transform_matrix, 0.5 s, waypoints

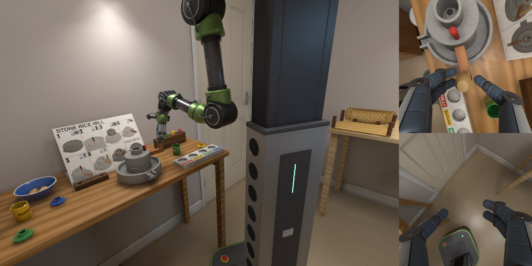R 410 -346 249, 47 -17 -87, -34 -94 -1, 64, tips 0 -41 145, 12 40 147, -12 40 146. L 361 420 160, -14 26 -96, 98 14 -10, 32, tips 0 25 145, 12 -24 146, -12 -24 147. Base. Camera -669 453 511, 92 -24 -31, -27 -96 -6
right matrix: 0.811 -0.345 0.473 0.410 -0.302 -0.939 -0.166 -0.346 0.502 -0.008 -0.865 0.249; gripper: 0.064; thumb: 0.000 -0.041 0.145; index: 0.012 0.040 0.147; middle: -0.012 0.040 0.146
left matrix: -0.112 0.984 -0.137 0.361 0.955 0.145 0.258 0.420 0.274 -0.101 -0.956 0.160; gripper: 0.032; thumb: 0.000 0.025 0.145; index: 0.012 -0.024 0.146; middle: -0.012 -0.024 0.147
base: 0.000 0.000 0.000

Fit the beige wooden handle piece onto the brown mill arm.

right matrix: 0.810 -0.345 0.474 0.410 -0.302 -0.939 -0.167 -0.346 0.502 -0.008 -0.865 0.249
left matrix: -0.112 0.984 -0.136 0.361 0.955 0.145 0.258 0.420 0.274 -0.101 -0.956 0.180; gripper: 0.035; thumb: 0.000 0.027 0.145; index: 0.012 -0.026 0.146; middle: -0.012 -0.026 0.147
